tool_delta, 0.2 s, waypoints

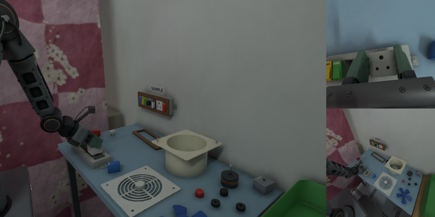R -273 358 803, 59 65 49, 64 0 -77, 45. Base. Camera 1242, 0 27 96, 100 1 0

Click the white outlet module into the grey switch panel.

R488500510501499499490 B500500500
